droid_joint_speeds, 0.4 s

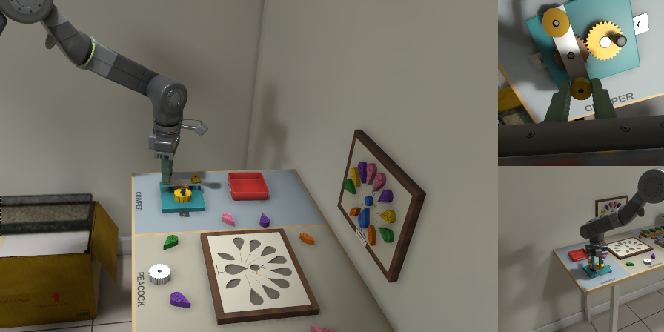R joints -41 53 67 0 60 -140, 559 342 62, 0 -1 -100, 2 -100 1, 25. Torso joints 410. Camera 771 -696 680, 0 88 -48, 99 5 10

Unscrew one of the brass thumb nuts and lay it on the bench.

[0.02, -0.03, -0.07, 0.00, 0.10, 0.10, 0.88, 0.000]
